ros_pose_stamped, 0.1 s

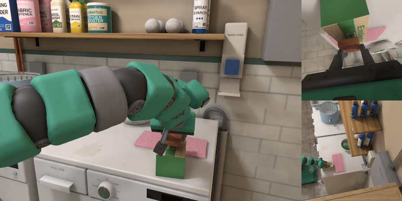R 498 -371 104, 73 9 -68, -13 99 -1, 44. Camera -92 -495 374, 91 31 -27, 33 -95 2
pose: {position: {x: 0.4985, y: -0.3714, z: 0.1042}, orientation: {x: -0.061, y: 0.915, z: 0.023, w: 0.398}}
gripper: {position: 0.0440}

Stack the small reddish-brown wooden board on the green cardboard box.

pose: {position: {x: 0.4987, y: -0.3715, z: 0.1010}, orientation: {x: -0.062, y: 0.915, z: 0.023, w: 0.398}}
gripper: {position: 0.0361}
